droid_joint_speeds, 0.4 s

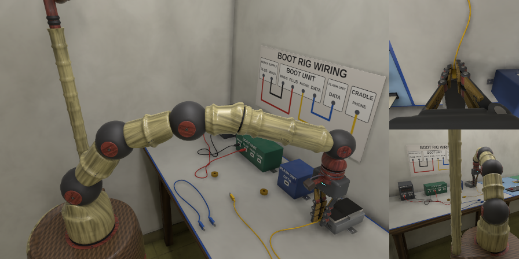R joints 5 39 24 42 1 75 -30, 803 -57 868, 2 2 -100, -42 91 1, 10. Torso joints 35. Base. Camera 413 -717 1529, -1 89 -45, 100 0 -2

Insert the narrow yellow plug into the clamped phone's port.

[-0.01, 0.04, -0.03, -0.02, -0.04, 0.08, 0.02, 1.00, 0.000, 0.001, 0.000, 0.001]
